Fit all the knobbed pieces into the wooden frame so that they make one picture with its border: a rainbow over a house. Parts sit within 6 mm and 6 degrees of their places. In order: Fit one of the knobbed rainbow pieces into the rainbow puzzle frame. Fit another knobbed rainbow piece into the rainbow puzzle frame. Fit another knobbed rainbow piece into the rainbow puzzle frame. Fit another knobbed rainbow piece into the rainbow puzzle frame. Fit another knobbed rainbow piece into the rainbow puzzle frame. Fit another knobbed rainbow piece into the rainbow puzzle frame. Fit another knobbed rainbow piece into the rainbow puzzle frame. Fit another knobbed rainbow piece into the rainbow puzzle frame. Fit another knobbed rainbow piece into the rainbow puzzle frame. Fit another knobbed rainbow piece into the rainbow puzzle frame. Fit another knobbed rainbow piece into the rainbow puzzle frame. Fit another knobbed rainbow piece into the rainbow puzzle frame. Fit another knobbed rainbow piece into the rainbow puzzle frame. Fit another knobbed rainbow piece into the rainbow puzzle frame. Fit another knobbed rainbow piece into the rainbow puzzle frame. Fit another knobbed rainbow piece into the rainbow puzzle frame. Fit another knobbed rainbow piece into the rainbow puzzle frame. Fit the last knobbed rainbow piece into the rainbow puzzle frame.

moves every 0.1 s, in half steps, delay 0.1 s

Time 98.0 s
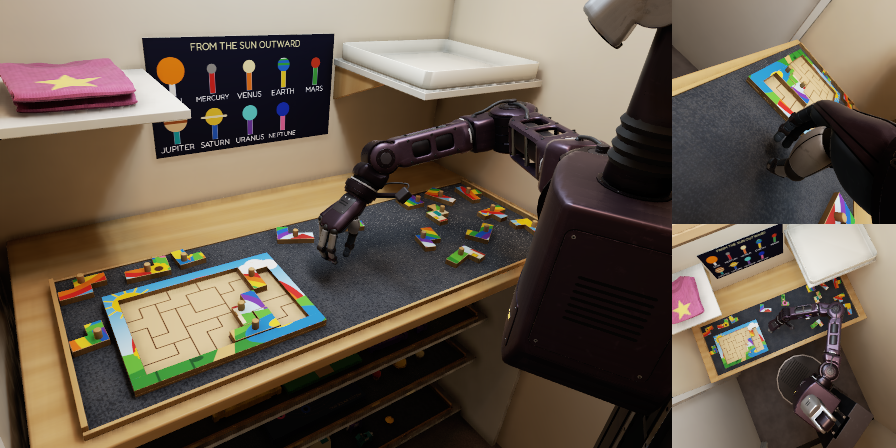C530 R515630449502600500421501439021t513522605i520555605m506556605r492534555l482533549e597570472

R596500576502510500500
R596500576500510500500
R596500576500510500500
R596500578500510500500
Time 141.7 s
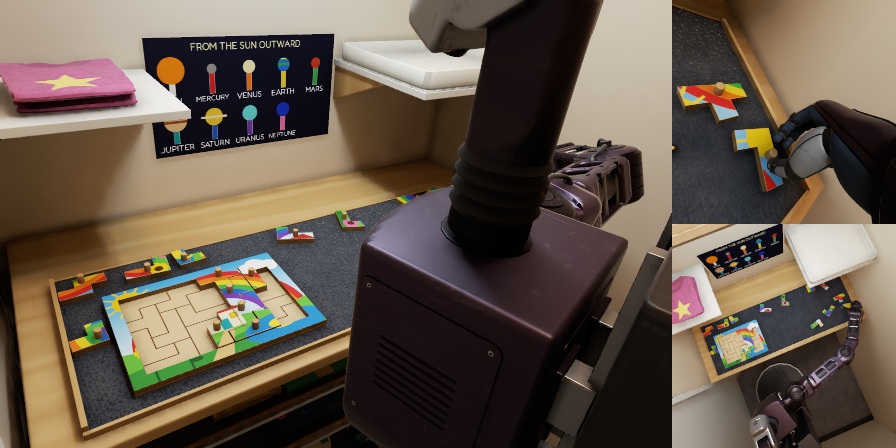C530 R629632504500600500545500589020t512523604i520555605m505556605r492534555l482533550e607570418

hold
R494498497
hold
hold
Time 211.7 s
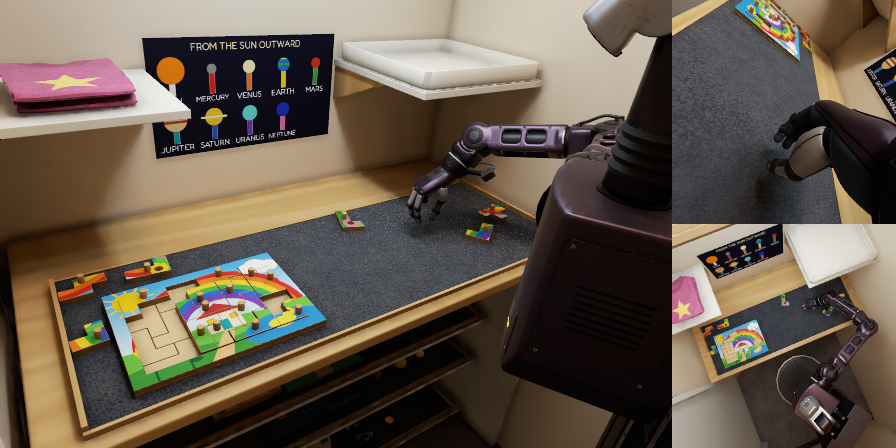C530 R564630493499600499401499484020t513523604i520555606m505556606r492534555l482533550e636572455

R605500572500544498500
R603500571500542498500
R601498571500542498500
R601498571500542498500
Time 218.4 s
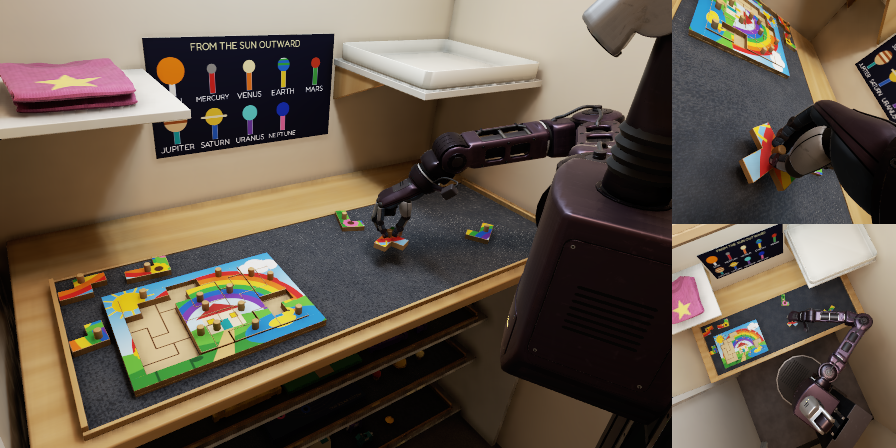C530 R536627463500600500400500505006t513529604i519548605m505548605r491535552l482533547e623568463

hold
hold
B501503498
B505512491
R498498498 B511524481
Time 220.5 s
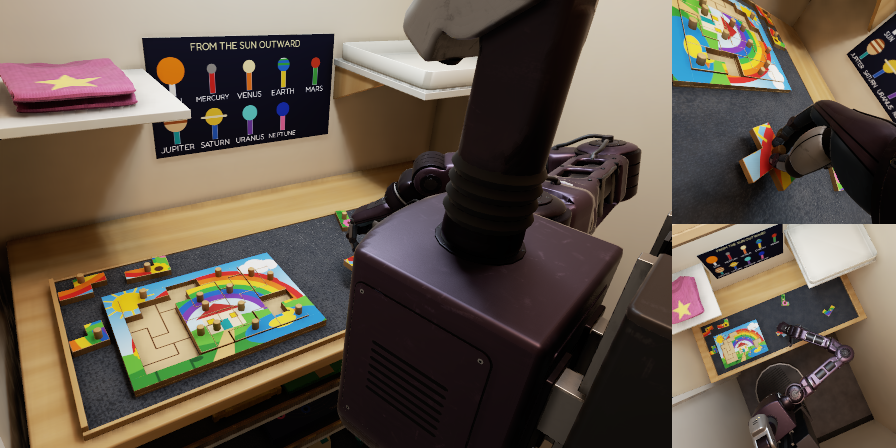C530 R521627444500600500405500533006t513529604i519548605m505548605r491535552l482533547e605568419

hold
hold
R482500499500508500500
R460500497500518500500
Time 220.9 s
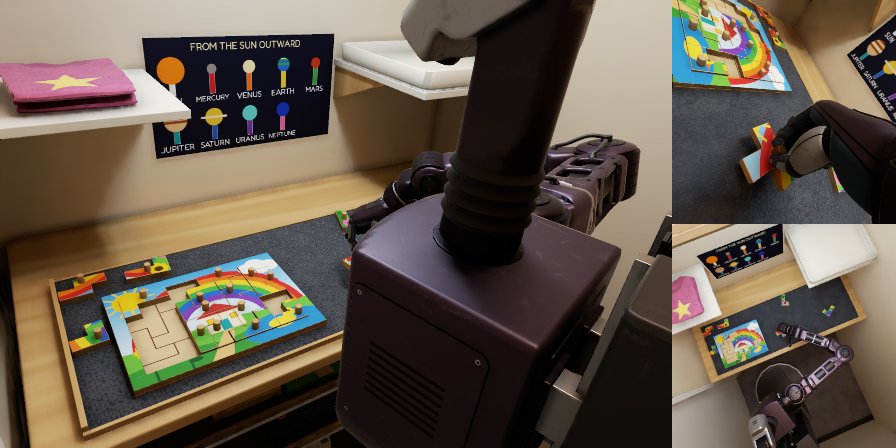C530 R520627444500600500406500534006t513529604i519548605m505548605r491535552l482533547e605568419

R426500493500532498500
R400500490500546498500
R379498482500554500500
R372498475500558502500
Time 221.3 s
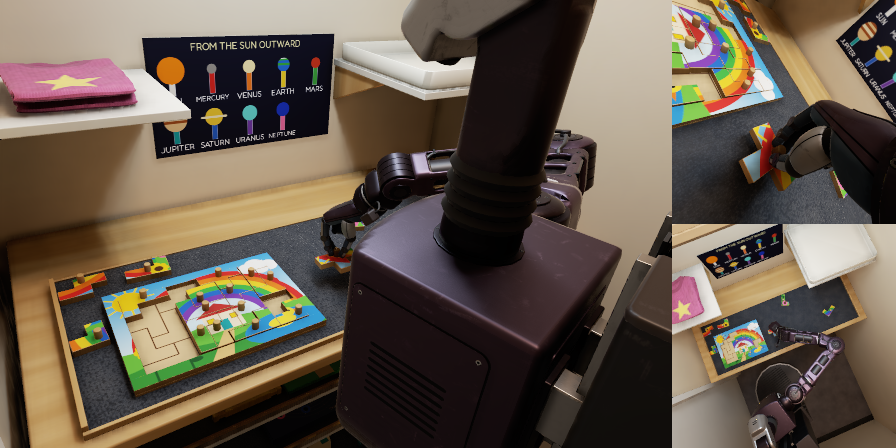C530 R502627442501600500420501559006t513529604i519548605m505548605r491535552l482533547e587571431

R380498468502556502500e345518549
R389498464502554502500e341496535
R400500460500550500500e338466518
R404500458500546500500
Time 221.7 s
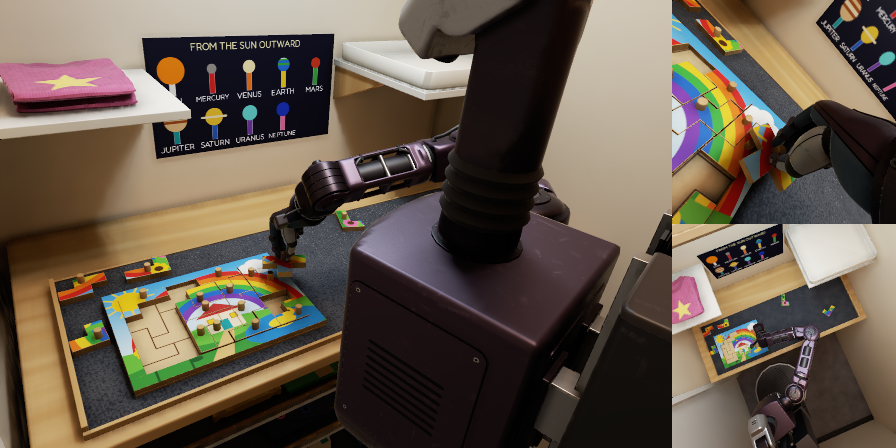C530 R479627435500600499447501585006t513529604i519548605m505548605r491535552l482533547e554570439

R407498455500548500500e330408476
R409498451500550500500e328402449
R410494447502554500500e333416425
R409498439502554500500e346442407
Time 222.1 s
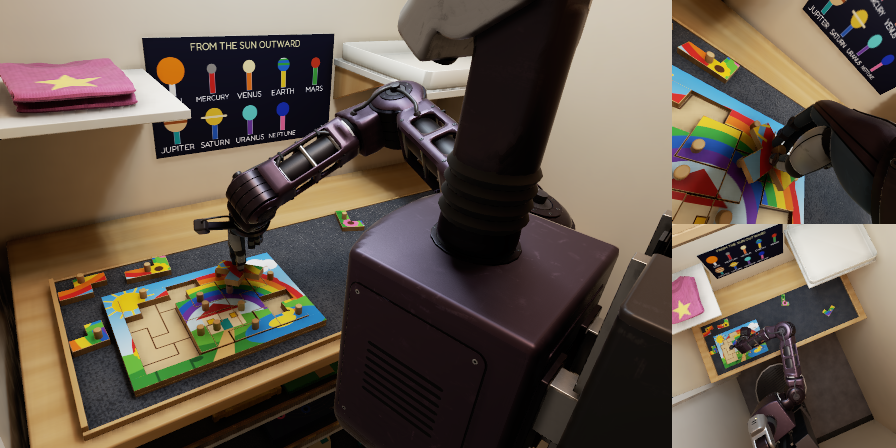C530 R460627427500600500479500598006t513529604i519548605m505548605r491535552l482533547e520554431

R410498435500556500500e357462393
R415500432500558500500e373478382
R423498431500558500500e388490374
R431500433500556500500e406500369
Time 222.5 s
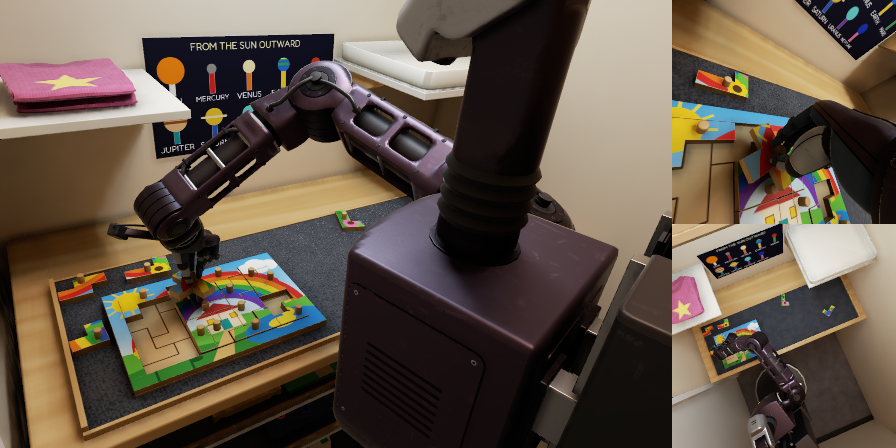C530 R443627414501600500520500598006t513529604i519548605m505548605r491535552l482533547e493548408

R444504439500550500500e426512379
R458510450500538500500e447524401
R477520469500522502500e469528444
R490528486500510502500e486528477
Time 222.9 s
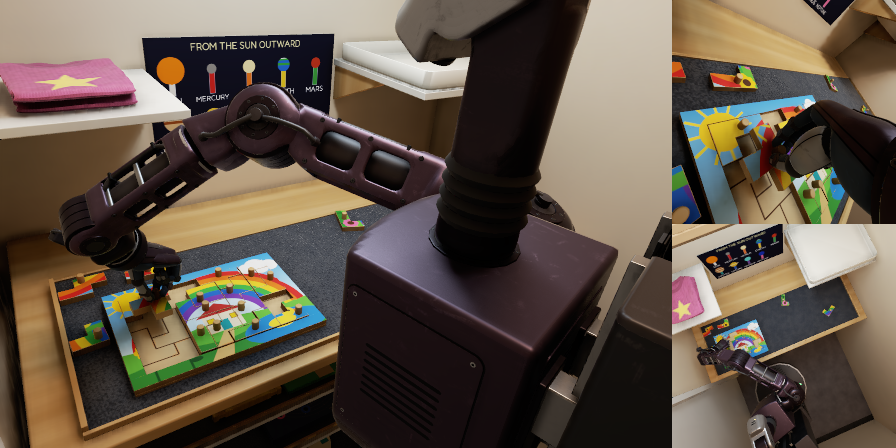C530 R433629404500600500546500589006t513529604i519548605m505548605r491535552l482533547e481552388

R500520498
R502508498
hold
hold
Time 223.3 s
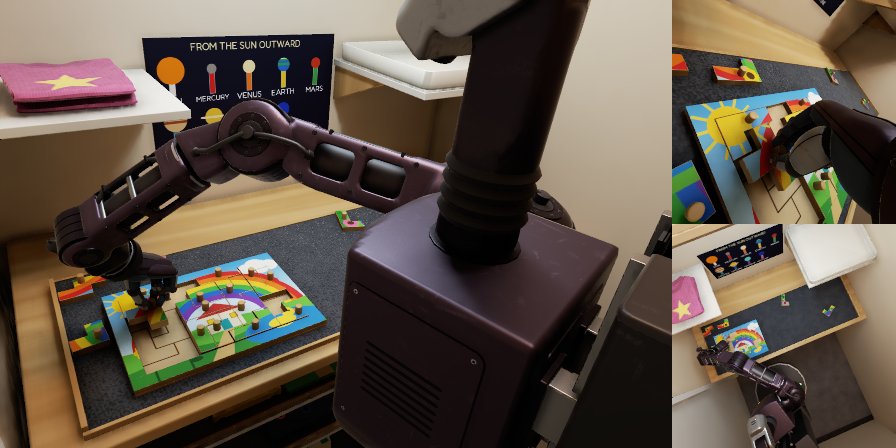C530 R433632404500600500547500588006t513529604i519548605m505548605r491535552l482533547e481554387

hold
hold
hold
R504500499
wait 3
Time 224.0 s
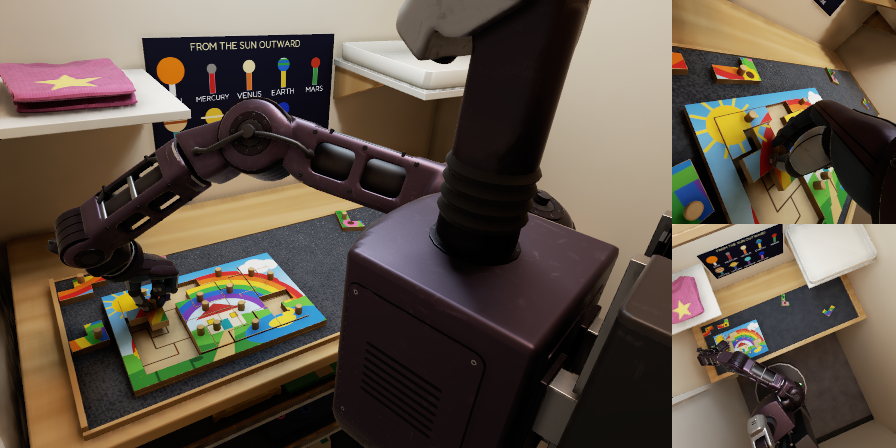C530 R433632404500600500547500588006t513529604i519548605m505548605r491535552l482533547e481554388

hold
R500498500502500502500
R498500500503498505500
R500504500501498504500e503502509
R500508498e502510511
R500512498e503514509
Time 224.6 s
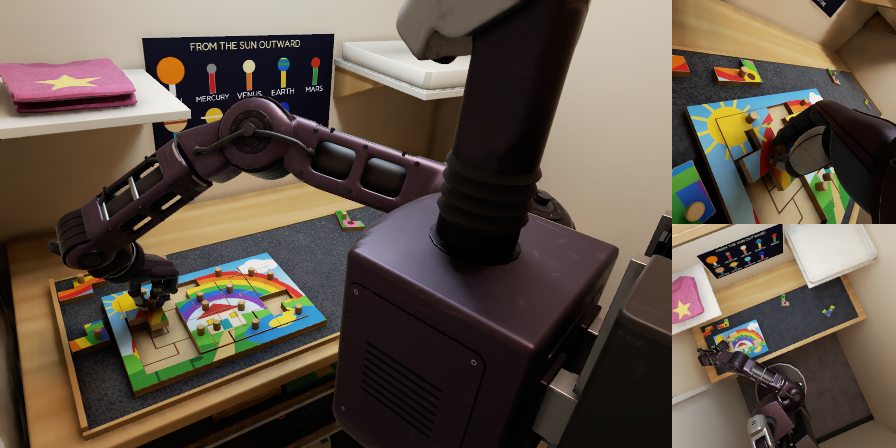C530 R433633405498600501546500589006t513529604i519548605m505548605r491535552l482533547e481554389

R498510498e498514502
R496508499e496514499
R496508499e496512497
R500510500e501512504
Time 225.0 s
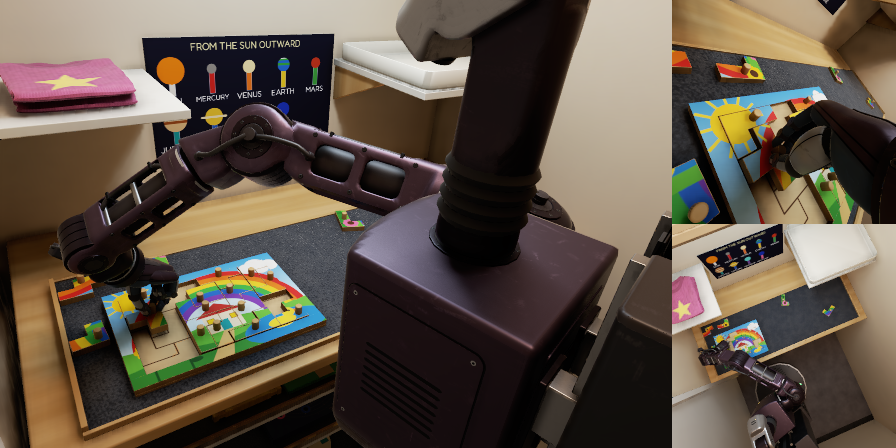C530 R432635405498600501546501589006t513529604i519548605m505548605r491535552l482533547e481557389

Re500506502
R502502498
hold
hold
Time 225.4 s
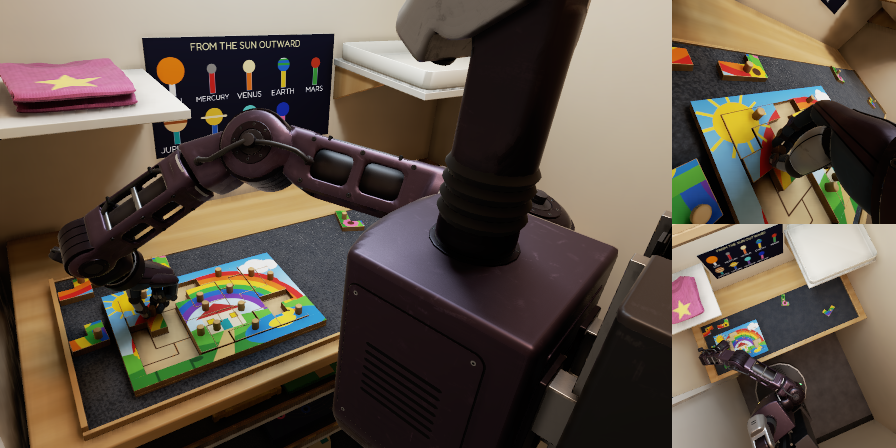C530 R433636405498600501546500589006t513529604i519548605m505548605r491535552l482533547e481558389

R500498498
Rt500502500i500499500
Rt500501500i500499500m500499500
Rt500498500i500502500m500502500
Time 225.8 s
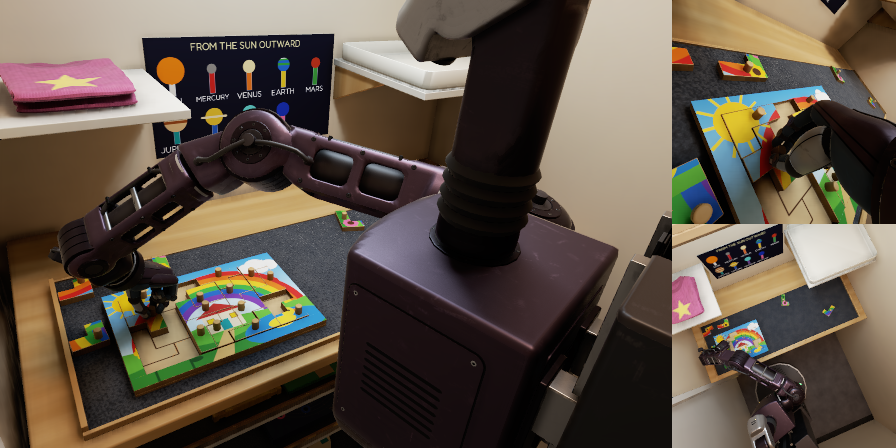C530 R432636405498600501546500589007t513528604i520548606m505548605r491535552l482533547e481558389

Rt500497500i500503500m500503500
Rm500503500
Rt500499500i500504500m500503500r500500501
Rr500500502l500500501
Rm500502500
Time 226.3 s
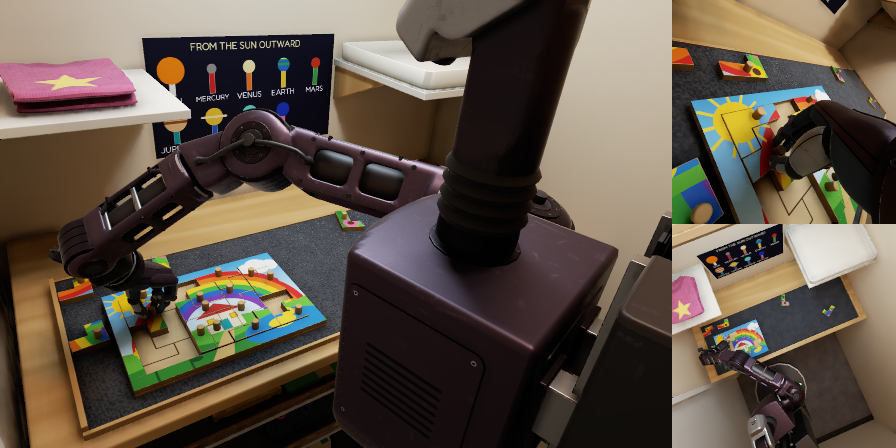C530 R432636405498600501546501589013t512526604i520552605m505551605r491535552l482533547e481558389

R500494498r500500502
R500480498l501500501
R508468501t500497500i500503500m500503500l501500501
R523468510500498500500r500500501l501500501
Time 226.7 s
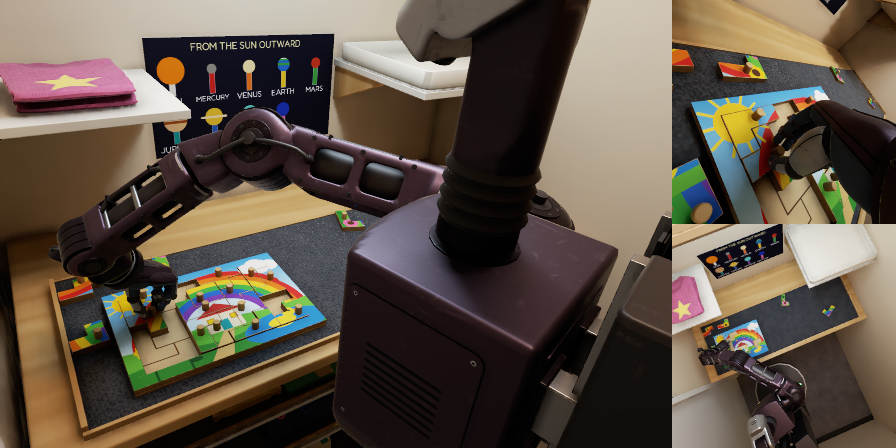C530 R432634405498600501546500589014t513526604i520553605m505553605r491534554l482533548e481555390

R545478522500496500500l500500501e530460548
R572490539500492500500r500499501e547462578
R592496551500490500500l500500501e564466595
R604498557500490500500
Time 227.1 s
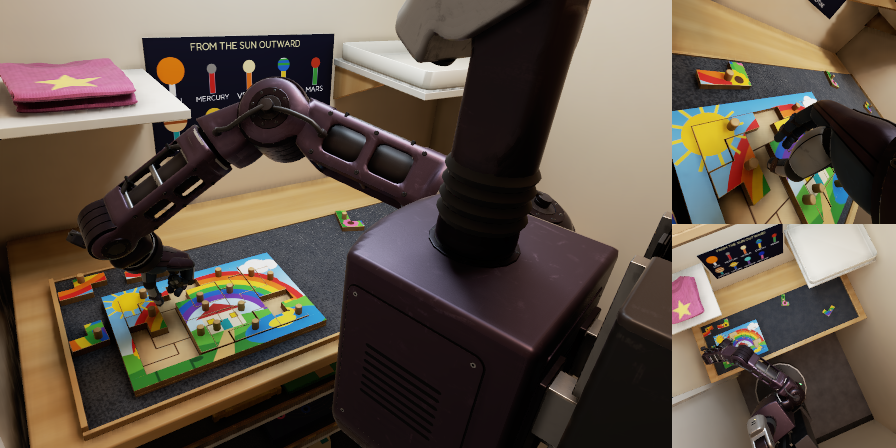C530 R443630411498600501543500590020t512523604i520556605m505556605r491534555l482533549e490547403

R607498558500488498500
R609498558500488498500
R608498556500488498500e577466557
R608500556500490498500e579468549
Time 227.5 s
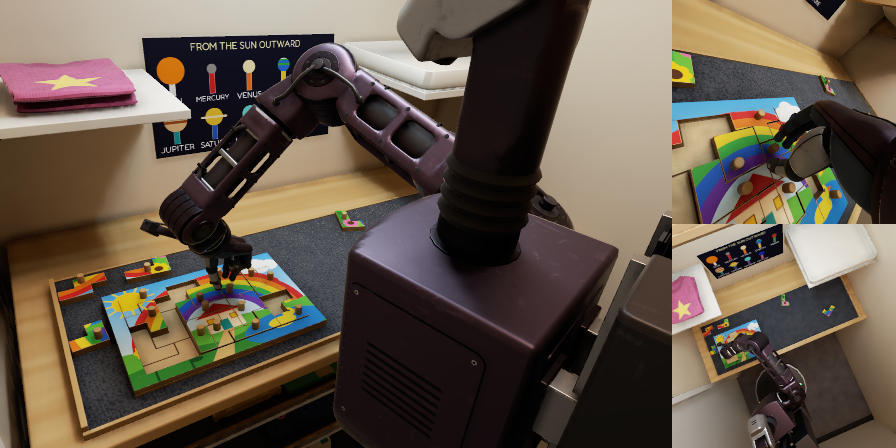C530 R465630423497600501535500594020t512523604i520556605m505556605r491534556l482533550e506540418

R608500556500490498500e588478550
R608498556500488498500e611498563
R606498556500488498500e630518568
R606500558500490498500e651536566
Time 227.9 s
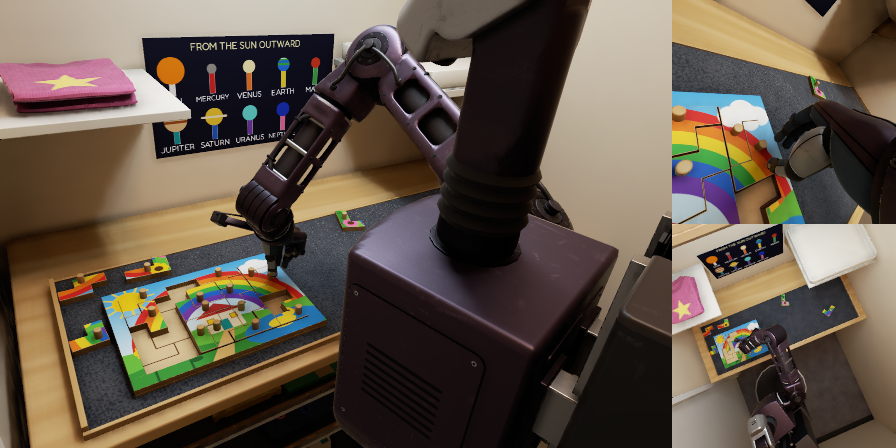C530 R487630434498600500527500596020t512523604i520556605m505556605r491534556l482533550e529538430

R606500558502490498500e663548552
R607500558502488498500e675554533
R607498558502488500500e679560510
R607498558500490500500e677568487
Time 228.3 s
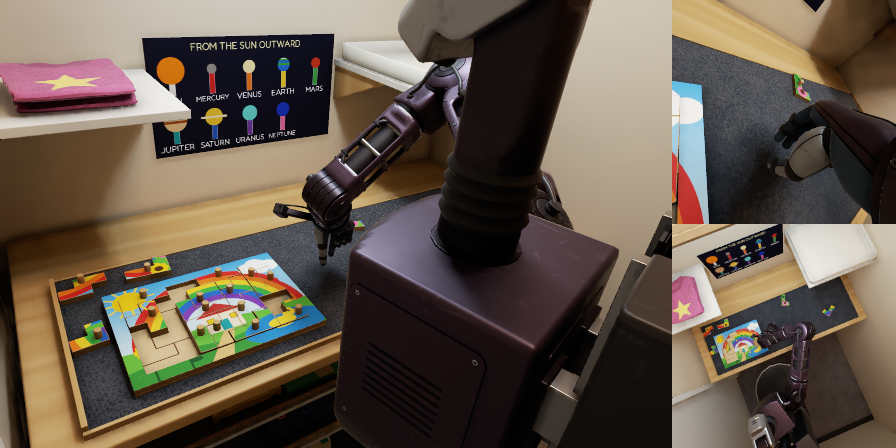C530 R508630447499600500519500598020t512523604i520556605m505556605r491534556l482533550e563549437

R607500558500490498500e677584465
R608500556500488498500e664596444
R608500556500488498500
R608500556502490500500e618584422
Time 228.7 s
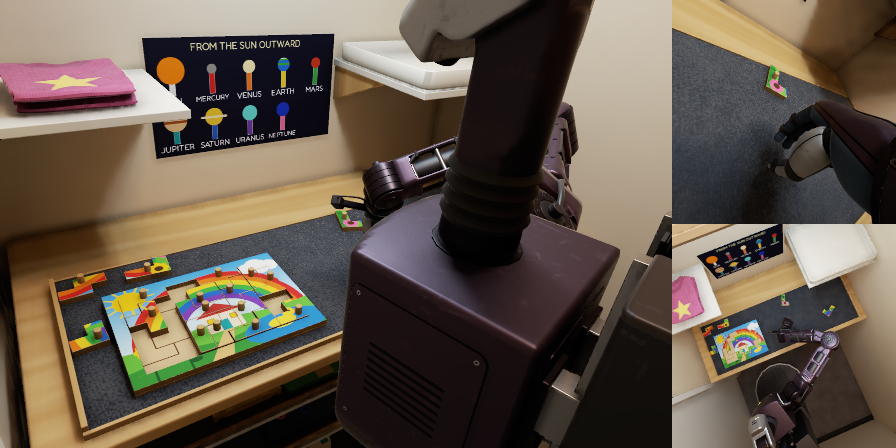C530 R530630458499600500511500599020t512523604i520556605m505556605r491534556l482533550e596567426

R607502558502490500500e593560421
R609500558502488498500e572528430
R607498560500488498500e556512439
R605498559500488498500e541506451
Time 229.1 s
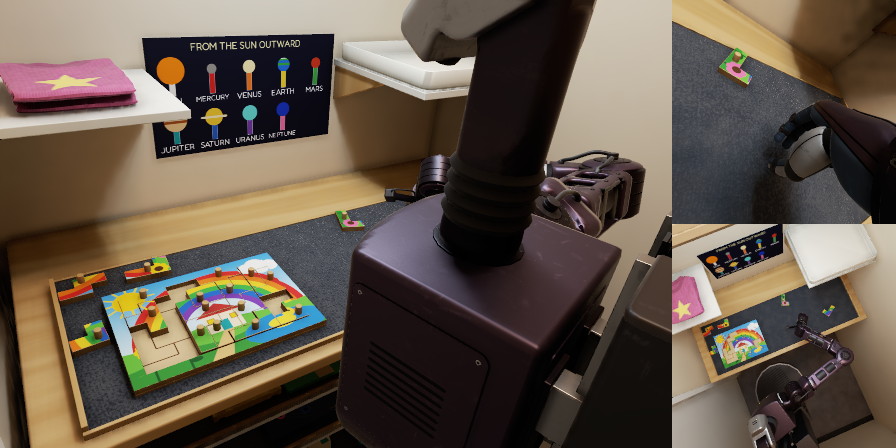C530 R553630470499600500503500600020t512523604i520556605m505556605r491534556l482533550e612575411

R605498559500488498500e529508461
R606500558502488498500
R606498558502488498500
R606500558500488498500
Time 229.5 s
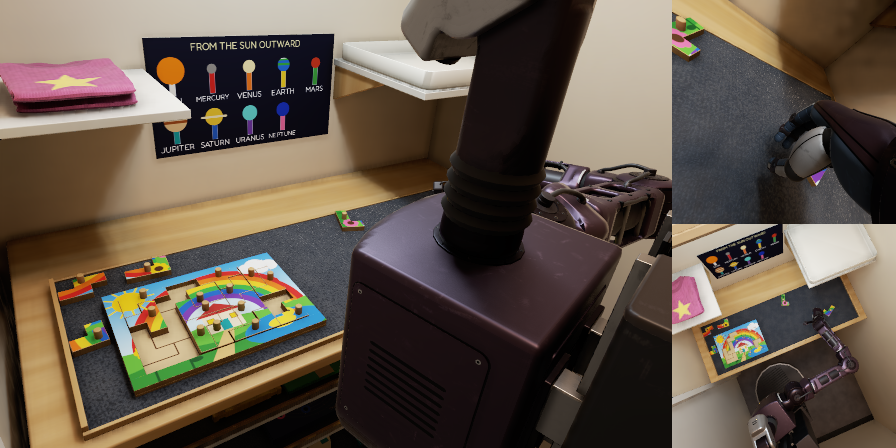C530 R575630482499600500495500600020t512523604i520556605m505556605r491534556l482533550e617575405

R598500556500490498500e497498504
R583502547502490498500e492502513
R561504535502492498500e489506516
R533506518e492500513
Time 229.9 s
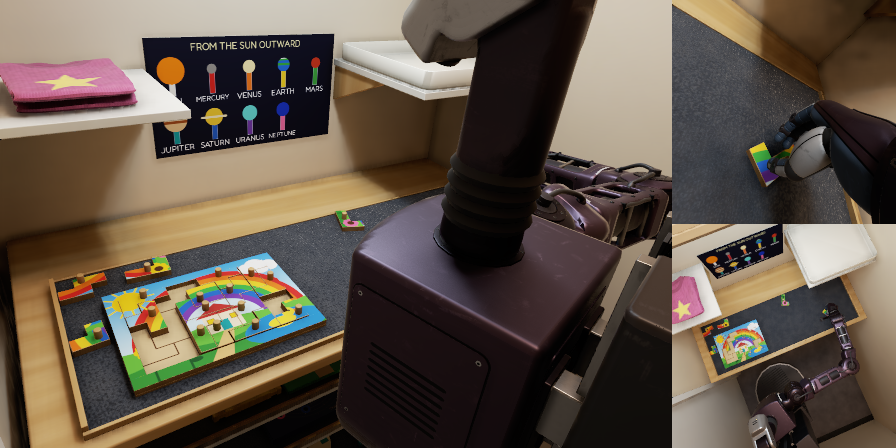C530 R594630493499600500487500599020t512523604i520556605m505556605r491534556l482533550e616575406

R513508506
R502504500
hold
hold
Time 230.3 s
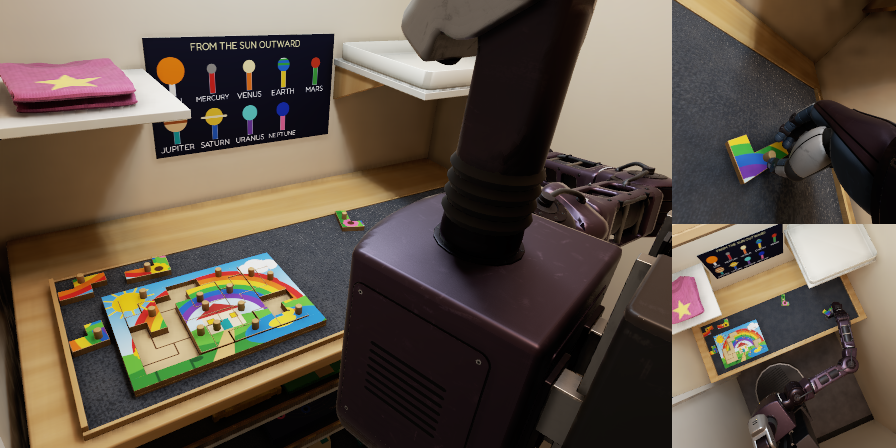C530 R597632495500600501486499599020t512523604i520556605m505556605r491534556l482533550e615575407

hold
hold
R494500497
R492500497
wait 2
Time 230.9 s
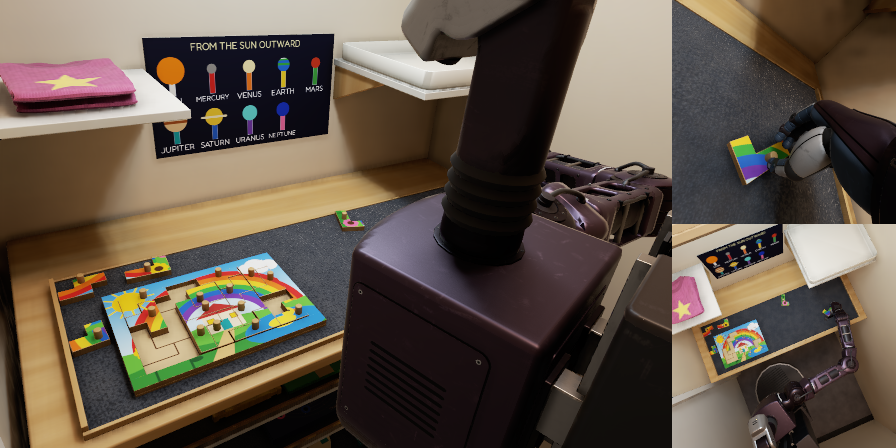C530 R596632494500600501486499599020t512523604i520556605m505556605r491534556l482533550e615575407

R500500500
R504502501
R506506501
R504514499
R500520498i500499500
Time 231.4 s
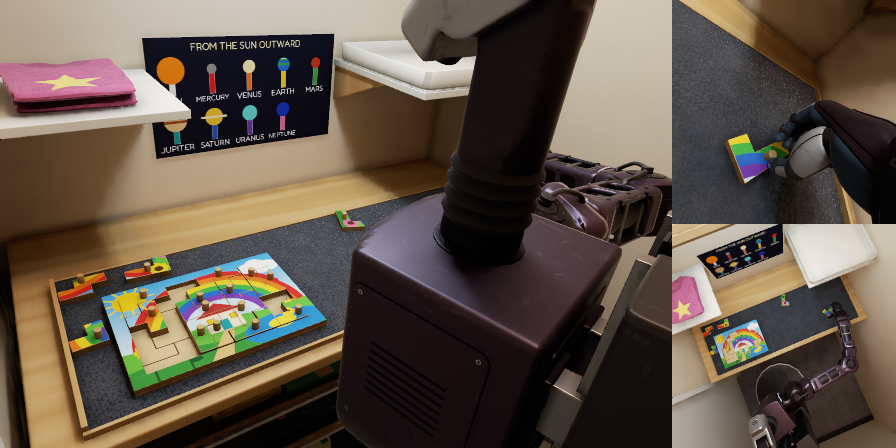C530 R597633495500600500486500599020t512523604i520556605m505556605r491534556l482533550e615575407

R498522498t500503500i500498500m500499500r500500499l501500499
R498520498498500500500t500504500i500495500m500496500r500501500l501500500
R498512498t500504500i500495500r500501500
R498506500t500504500i500495500m500496500
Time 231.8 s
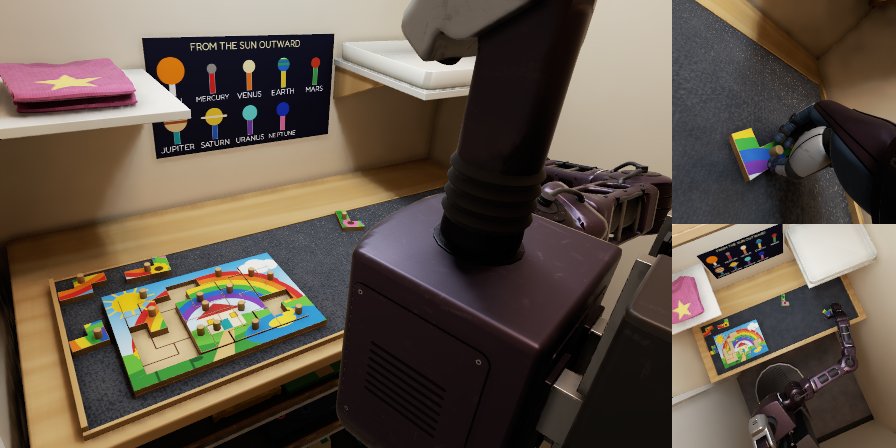C530 R598637495500600500486500599015t513526604i520553605m505554605r491534555l482533550e614575408

Rt500504500i500495500m500495500
hold
Ri500498499m500499499r500500499
Rt500502499i500498499r500500498l500500498
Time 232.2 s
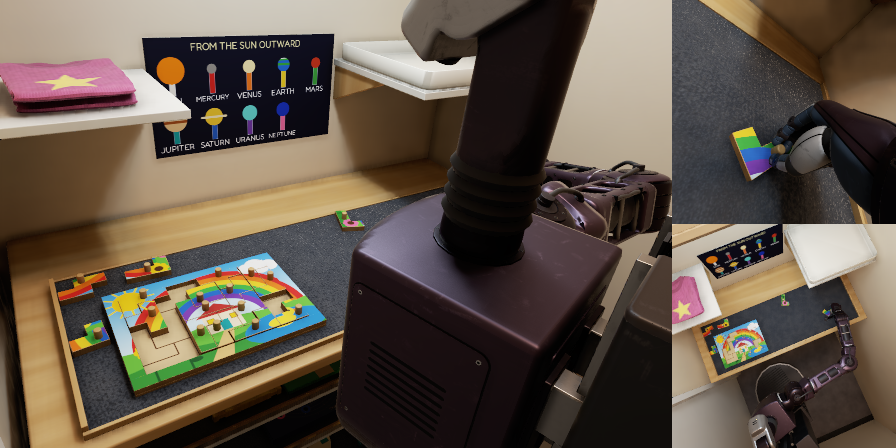C530 R598638495500600500486500599007t513529604i520549605m505549604r492534554l482533549e614575409

Rt500505499i500496499m500499500
Rr500500498l500500498
Rr500500498
Ri499497499l500500499
Rt501504499
hold
R498498498
R498480498
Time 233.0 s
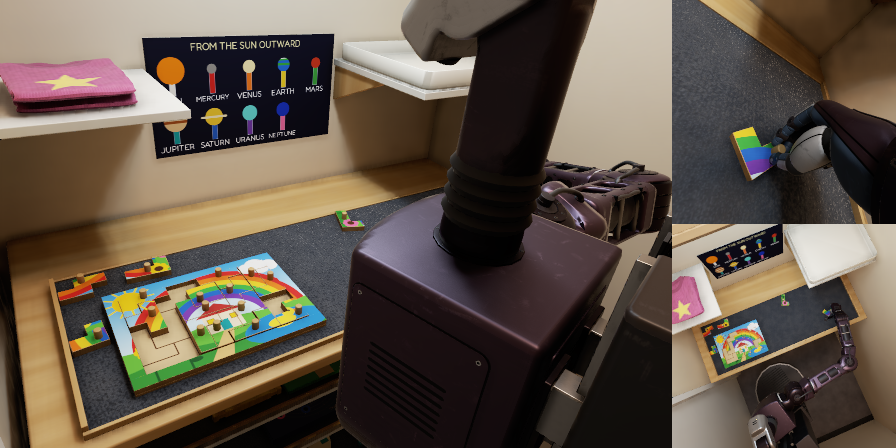C530 R598637495500600500486500599006t512530605i520548606m505548605r492534552l482533547e614575409

R496460497
R487448492500498500500
R473450483500496500500
R445466468500490500500e511506484
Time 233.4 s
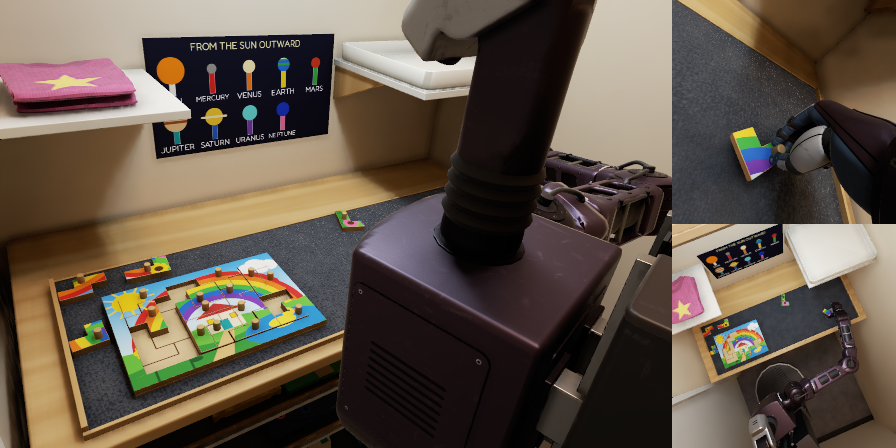C530 R595629493500600500485500599006t513530605i520548606m505548605r492534552l482533547e616575406

R419486451500484500500
R401498440500482500500
R392500434500480500500
R388500433500480500500e500500500
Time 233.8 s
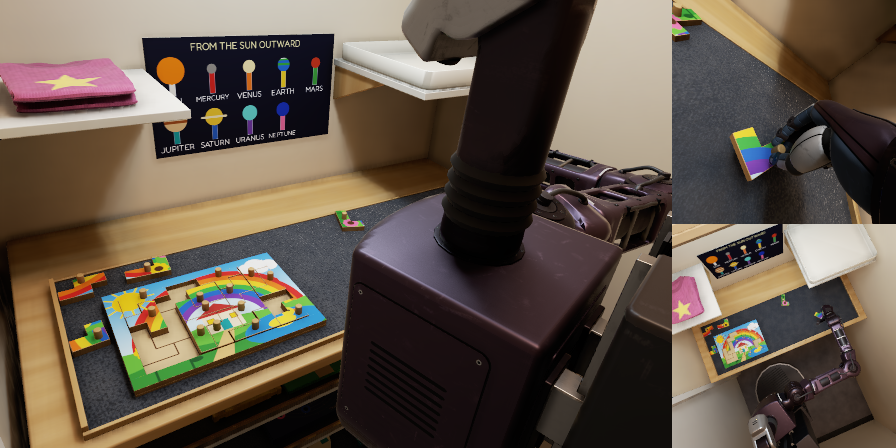C530 R577627482500600500474500596006t513530605i520548606m505548605r492534552l482533547e618575403

R386500431500480500500e495504507
R384500432500480502500e489502516
R386500431498478502500e483494525
R388500431498478500500e476494534
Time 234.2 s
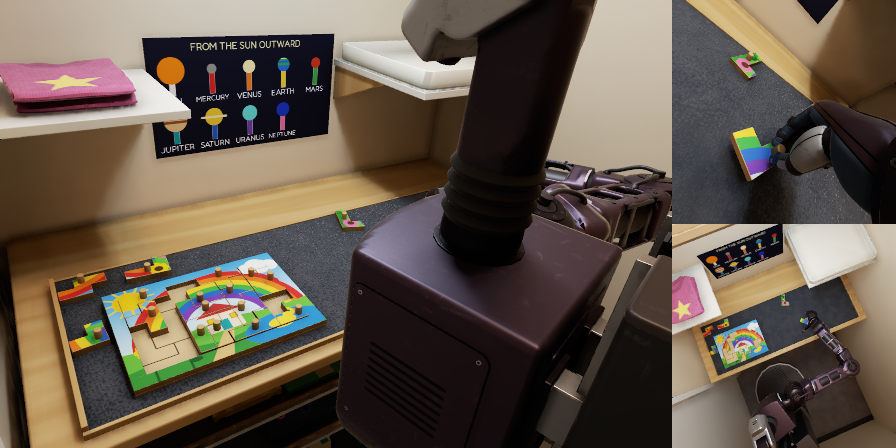C530 R554627469500600500460500592006t513530605i520548606m505548605r492534552l482533547e616575406

R388500431500480500500
R386500433500480500500
R386500433498480500500
R388500433498480502500
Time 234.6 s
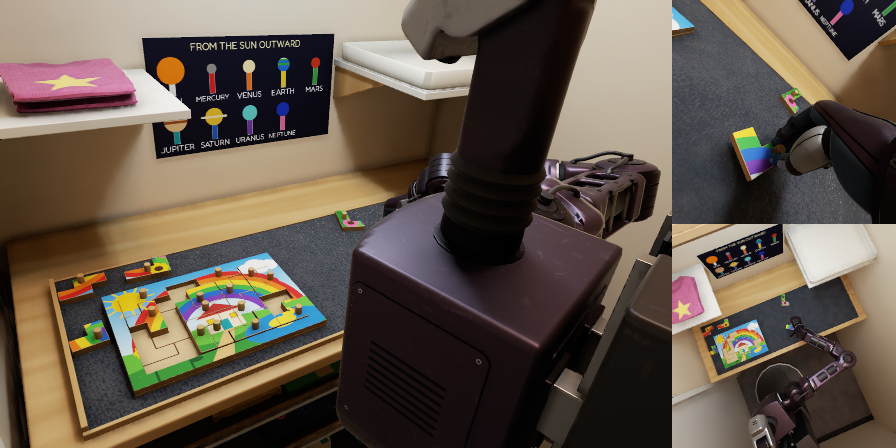C530 R532627456501600500448500585006t513530605i520548606m505548605r492534552l482533547e608572416

R388500431500478502500
R390500432500478500500
R388498431500480500500
R386498433500480500500e384476558
